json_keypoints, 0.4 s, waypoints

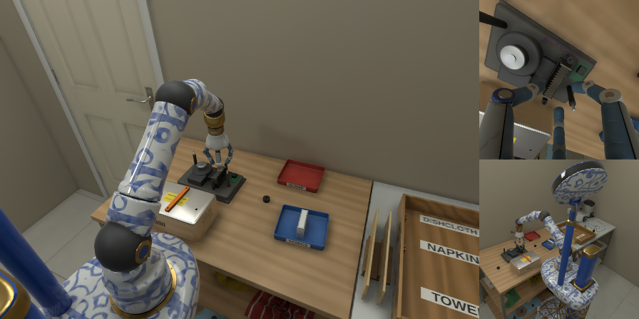R 606 91 123, 0 0 -100, -2 -100 0, 49, tips 0 -33 146, 28 16 147, -28 16 146. Base. Camera -167 -409 828, 71 37 -60, 43 -90 -5
{"arm": {"points": [605.8, 90.2, 243.5, 606.6, 125.3, 123.6, 605.3, 56.0, 123.3], "thumb": [0.0, -33.4, 146.4], "index": [27.8, 16.2, 146.6], "middle": [-28.1, 16.2, 146.2]}, "base": [0.0, 0.0, 0.000]}

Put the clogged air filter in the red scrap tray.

{"arm": {"points": [604.8, 90.9, 227.3, 606.4, 123.8, 107.5, 605.4, 58.9, 107.2], "thumb": [0.0, -30.4, 145.9], "index": [23.8, 13.7, 145.6], "middle": [-24.6, 14.2, 145.7]}, "base": [-0.2, 0.1, 0.001]}
